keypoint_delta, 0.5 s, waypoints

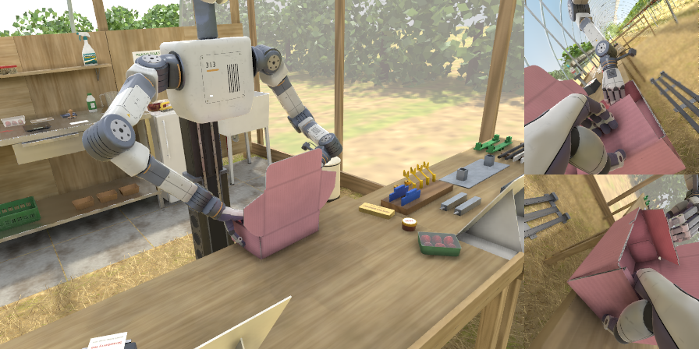R -99 643 1052, 30 91 -29, 77 -4 64, 4, tips 14 38 123, 20 57 124, 4 57 124, -12 57 120, -29 58 109. L 81 550 1215, -32 91 -25, 70 40 59, 32, tips 15 -24 124, 21 -70 125, 4 -70 126, -12 -71 122, -28 -72 109. Base. Camera 669, -2 36 93, 100 7 0

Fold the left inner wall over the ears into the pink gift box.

R500505498503500503496500497t501521492i500487495m500494498r500495498l501498500 L472545476557504542554535546t500499500i500500499m500500499r500503500l500503500 B500500500
